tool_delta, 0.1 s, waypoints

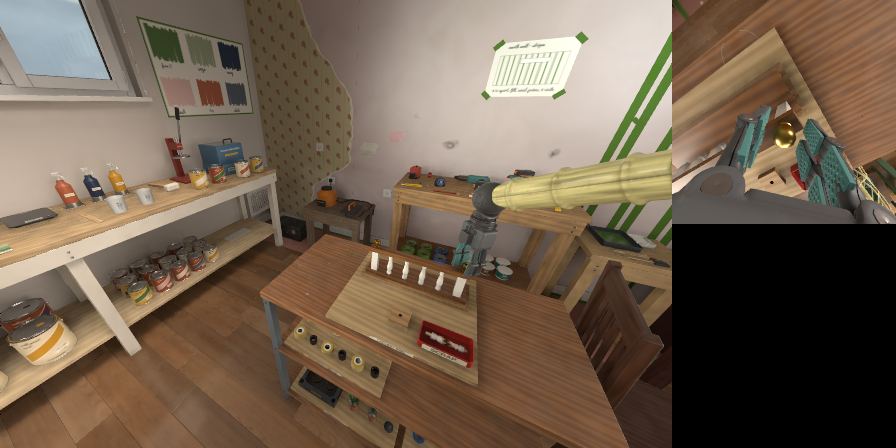R 420 460 573, -2 100 0, 22 0 -98, 46. Camera 1408, 0 47 88, 100 0 0

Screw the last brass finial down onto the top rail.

R500500492500500499500
